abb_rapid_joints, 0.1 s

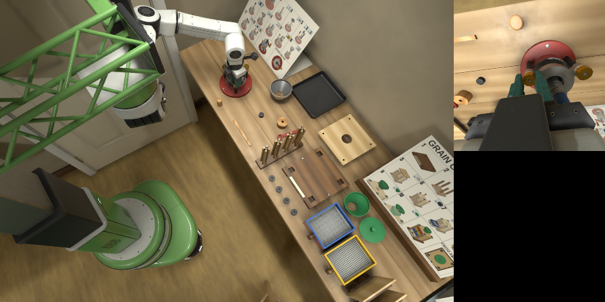R joints -66 82 111 96 -79 -70 151, 750 128 100, 0 0 -100, 7 100 0, 26. Torso joints 511. Base. Camera 295 -491 1203, 19 32 -93, 80 -60 -4
MoveAbsJ [-66.1,81.5,111.2,95.9,-78.8,-70.2,150.8], vmax, fine, tool0;
g_MoveTo 25.8;
Set_torso [510.8];
Set_base [0.0,0.0,0.0];

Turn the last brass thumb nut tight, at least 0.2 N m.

MoveAbsJ [-66.8,80.1,109.6,96.0,-77.6,-72.0,123.7], vmax, fine, tool0;
g_MoveTo 40.8;
Set_base [0.1,-0.2,0.0];
